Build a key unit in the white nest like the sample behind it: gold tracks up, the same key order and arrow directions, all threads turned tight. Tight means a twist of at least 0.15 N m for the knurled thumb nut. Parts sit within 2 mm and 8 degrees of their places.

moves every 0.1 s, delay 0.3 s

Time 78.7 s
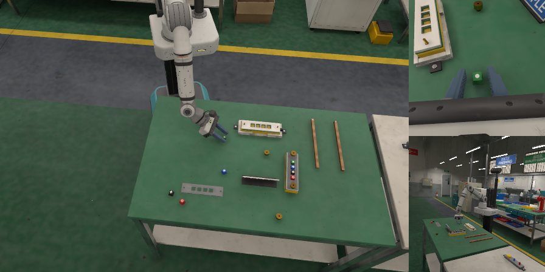C557 R526799440574563476469500405036e476680498

hold
hold
hold
hold
hold
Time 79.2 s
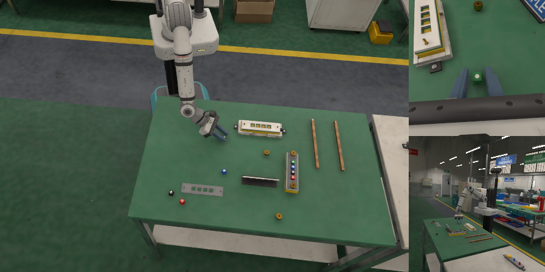C557 R526799440574563476469500405019e476680498

hold
R500491500
R501481500
R506470503500499500500
R515465505500497500500
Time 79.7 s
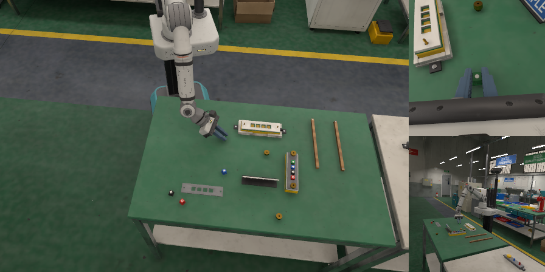C557 R526798440574563476469500405016e476679498

R530470508500495500500
R542481511500494500500
R548491512500494500500
R549496512500494500500
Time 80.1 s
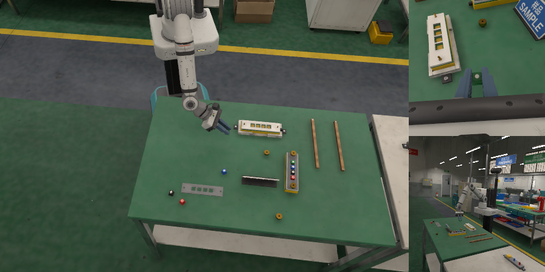C557 R533785442575563479473500404016e479669504

R549499512500494500500
R549500512500494500500
R549500513500495500500
R548501512500495499500
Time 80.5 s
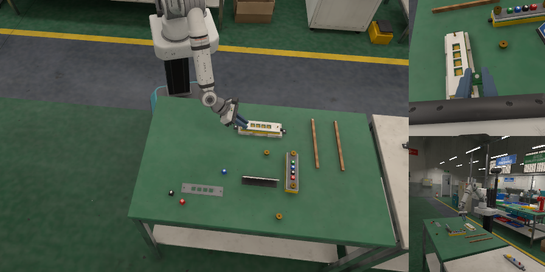C557 R554783447576563486482500402016e490670508

R541507510500496499500
R531514508500497500500
R517516505
R506514501
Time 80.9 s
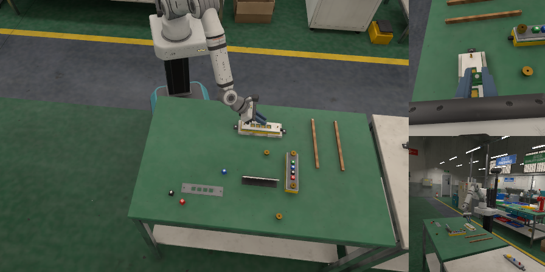C557 R574784453577563491489500401016e502674510

R500509500
hold
hold
hold
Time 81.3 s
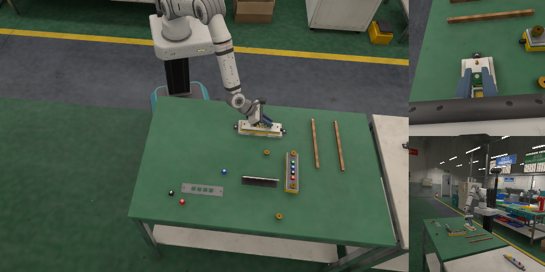C557 R579790454577563492490500400016e505679508

hold
hold
R500500500500500499500
R500501500
R500504499
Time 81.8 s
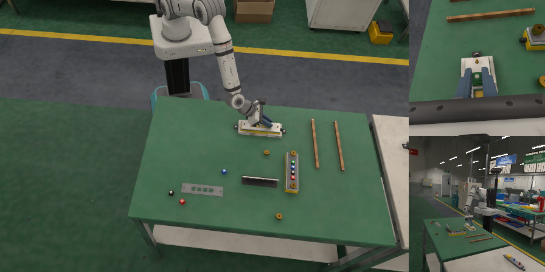C557 R579790454577563492490500400016e505679508

R500505500
R500505500
R500505500
hold
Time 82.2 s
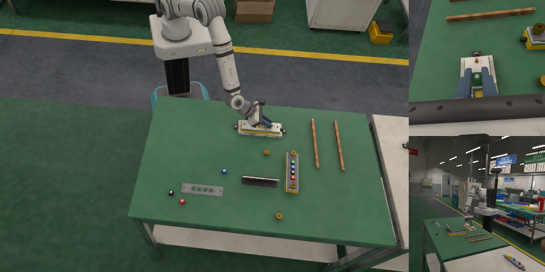C557 R579792454578562492490500400016e506680508

hold
hold
R500500501500500500510
hold
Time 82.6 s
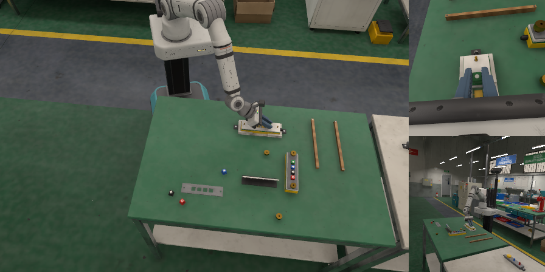C557 R579793454578562492490500400016e506681507

hold
R500500500
hold
hold
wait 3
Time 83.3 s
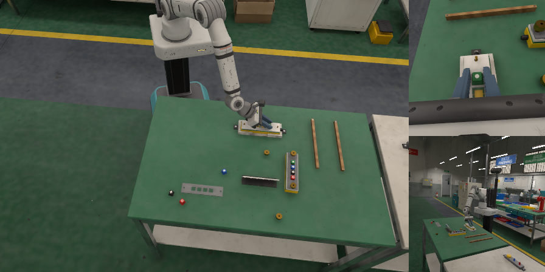C557 R579793454578562492490500400026e506681507

hold
R499491500
R496483497
R484479488500504500500
R471480479500508501511
R464487473502512504500
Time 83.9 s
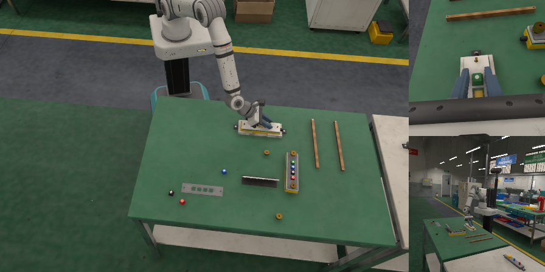C557 R578789453578562492490500400026e505679508

R462495472503515506500
R462500472504517506500
R462501473504518506500
R463501473504518506500
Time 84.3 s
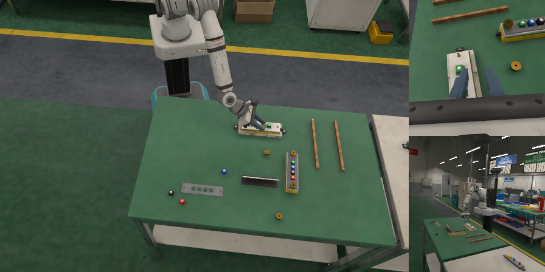C557 R564784442572566481473501404037e497673508

R464501474504518506500
R463501473503518505500
R463500473502518504500
R463500473501518504500
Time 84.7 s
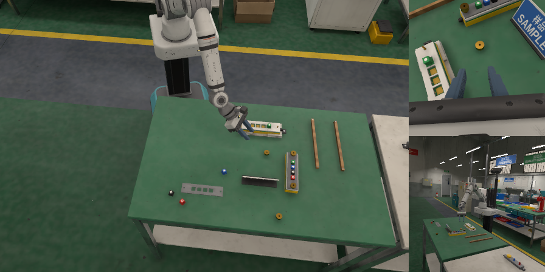C557 R548784431559574467449503414037e491670507

R463500473501518504500
R462501474500519504500
R462501474499519503500
R463500473499519502500
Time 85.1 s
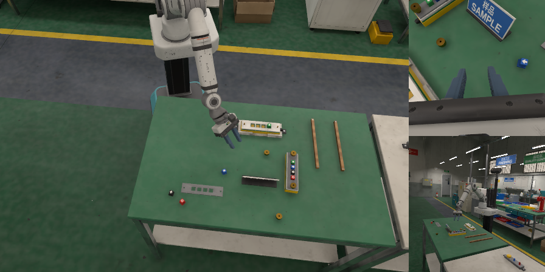C557 R532785418544578455427502431037e487670506

R463499473499518502500
R462499473498518502500
R462499474497519501500
R463499474496519501500
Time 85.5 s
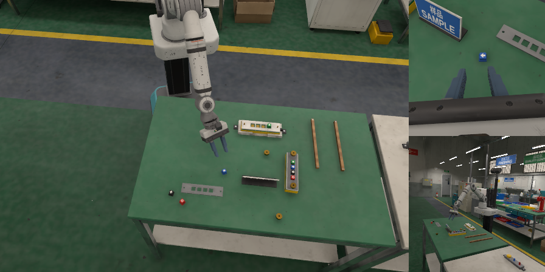C557 R515785407528578444411498454037e483672503

R463499474495518501500
R463498473494518500500
R463498474494518500500
R463498474493517500500
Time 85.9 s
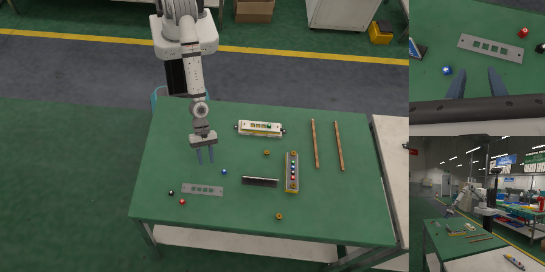C557 R499785395510575435402496480037e480676500

R463498475492517499500
R463498474491517499500
R463500474491516499500
R466507476493513499500
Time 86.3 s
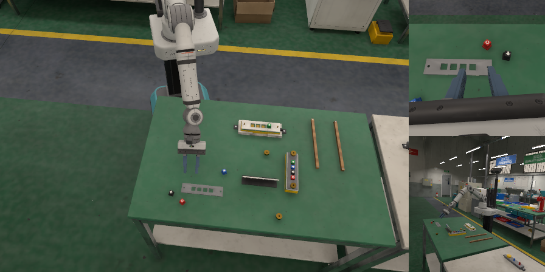C557 R483784384492568427400496507037e476683496

R471513480495509499500
R483517488497505500500
R494516496
R500509500
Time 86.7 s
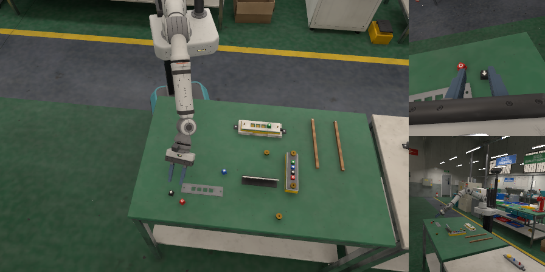C557 R468787373479561423404500526037e473693491

hold
hold
hold
hold
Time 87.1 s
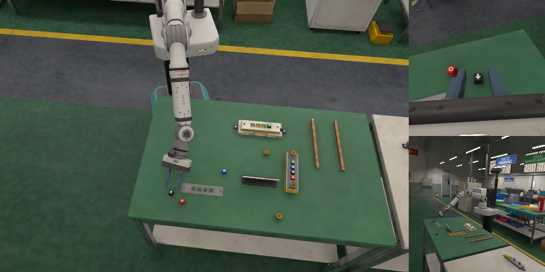C557 R467791372477560423404500528037e472698490

R498508495
R497517491
R497520493
R498515497
R499507500
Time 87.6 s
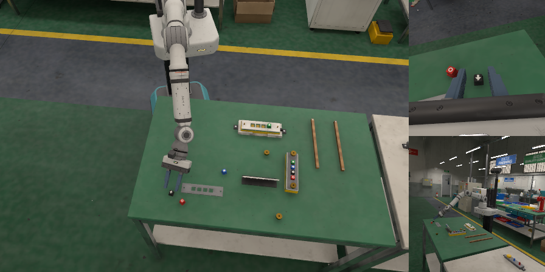C557 R466795370478560423404500528037e472702489

R500503500
hold
R500499500500500500476
hold
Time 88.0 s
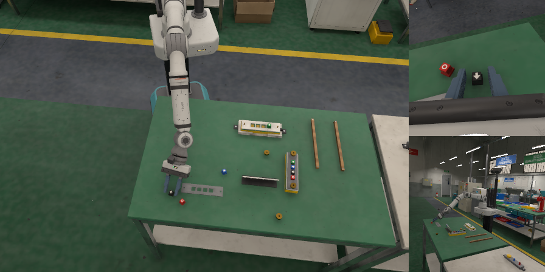C557 R466799370478560423404500528037e472706488

hold
hold
hold
hold
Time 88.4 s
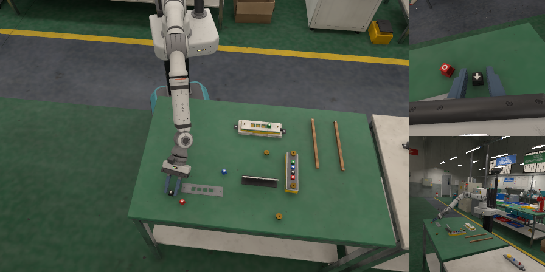C557 R466799369478560423404500528022e472706488

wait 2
R500491501
R501481501
R506469505
R513464511
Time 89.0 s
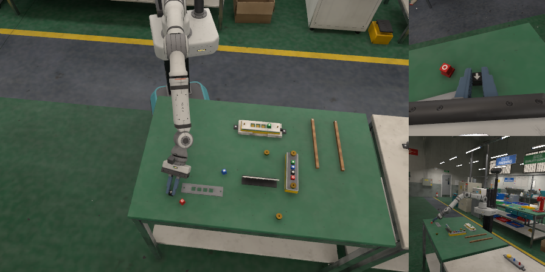C557 R466799370478560423404500528016e472705488

R524469521500499500500
R535481530500498500500
R540491534500498500500
R542497535501498500500
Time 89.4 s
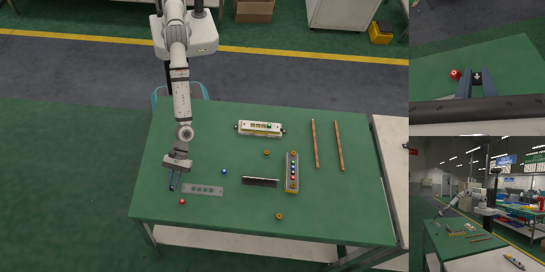C557 R470786373478560423404500528016e475691492

R541500535501497500500
R541500535
R542500535500498500500
R542500534500497500500
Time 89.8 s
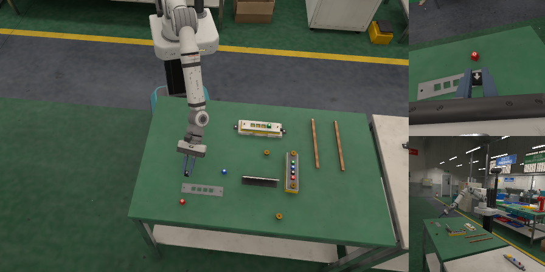C557 R487782387481560422403500524016e484680499

R541501534
R541500534500498500500
R542500535500497500500
R541499535
